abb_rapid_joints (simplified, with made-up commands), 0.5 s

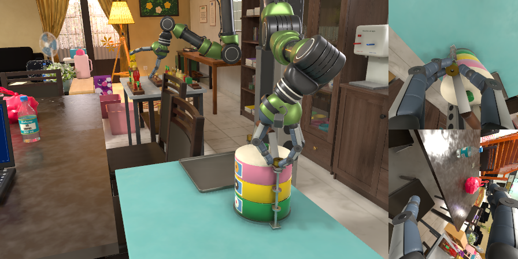R joints 12 -13 135 0 -109 0, 475 -303 1087, 79 -17 -59, 58 -12 80, 126, tips 0 -75 146, 12 74 147, -12 74 147. L joints 72 42 48 38 -103 74, 325 774 983, -1 1 -100, 79 -61 -1, 16, tips 0 18 144, 12 -10 145, -12 -19 147. Torso joints 757. Base. Camera 696 1388 1288, -26 -91 -31, -96 28 -3
T_ROB_R: MoveAbsJ [12.3,-12.6,135.1,0.1,-108.8,-0.2], v10, fine, tool0;
T_ROB_R: g_MoveTo 126.1;
T_ROB_R: Set_thumb [0.0,-74.9,145.6];
T_ROB_R: Set_index [11.5,73.7,146.7];
T_ROB_R: Set_middle [-11.5,73.7,146.7];
T_ROB_L: MoveAbsJ [72.4,42.1,48.1,37.8,-102.6,74.2], v10, fine, tool0;
T_ROB_L: g_MoveTo 15.7;
T_ROB_L: Set_thumb [0.0,18.0,144.1];
T_ROB_L: Set_index [11.5,-10.3,144.5];
T_ROB_L: Set_middle [-11.5,-19.1,146.6];
Set_torso [756.6];
Set_base [0.0,0.0,0.0];

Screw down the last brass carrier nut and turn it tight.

T_ROB_R: MoveAbsJ [12.1,-12.5,135.0,0.0,-108.9,0.0], v10, fine, tool0;
T_ROB_R: Set_index [11.5,73.6,146.8];
T_ROB_R: Set_middle [-11.5,73.6,146.8];
T_ROB_L: MoveAbsJ [72.9,34.6,61.1,39.6,-89.6,99.1], v150, fine, tool0;
T_ROB_L: g_MoveTo 22.6;
T_ROB_L: Set_thumb [0.0,20.3,143.2];
T_ROB_L: Set_index [11.5,-15.8,144.7];
T_ROB_L: Set_middle [-11.5,-22.1,146.6];
Set_base [0.1,0.1,0.0];
